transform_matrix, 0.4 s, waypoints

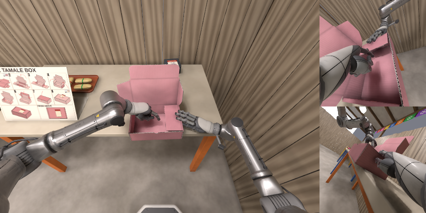R 560 -142 776, 23 69 -68, 22 65 73, 39, tips 30 104 101, 29 154 105, 5 165 111, -19 156 105. L 555 71 854, 5 -11 -99, -41 90 -12, 0, tips 27 -85 102, 32 -113 133, 5 -44 71, -11 -41 63. Base. Head 0 49. Camera 132 0 1458, 66 0 -75, 1 -100 0
right matrix: -0.948 0.220 0.232 0.560 0.320 0.646 0.693 -0.142 0.002 0.731 -0.682 0.776; gripper: 0.039; thumb: 0.030 0.104 0.101; index: 0.029 0.154 0.105; middle: 0.005 0.165 0.111; ring: -0.019 0.156 0.105
left matrix: -0.909 -0.414 0.053 0.555 -0.417 0.902 -0.110 0.071 -0.003 -0.123 -0.992 0.854; gripper: 0.000; thumb: 0.027 -0.085 0.102; index: 0.032 -0.113 0.133; middle: 0.005 -0.044 0.071; ring: -0.011 -0.041 0.063
base: 0.000 0.000 0.000
head: 0.006 0.852

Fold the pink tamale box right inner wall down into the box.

right matrix: -0.947 0.226 0.229 0.560 0.322 0.658 0.680 -0.143 0.003 0.718 -0.696 0.771; gripper: 0.023; thumb: 0.031 0.107 0.098; index: 0.027 0.145 0.114; ring: -0.019 0.156 0.106
left matrix: -0.972 -0.228 0.055 0.551 -0.235 0.941 -0.243 0.020 0.004 -0.249 -0.969 0.880; thumb: 0.027 -0.086 0.102; index: 0.031 -0.118 0.131; middle: 0.005 -0.044 0.070
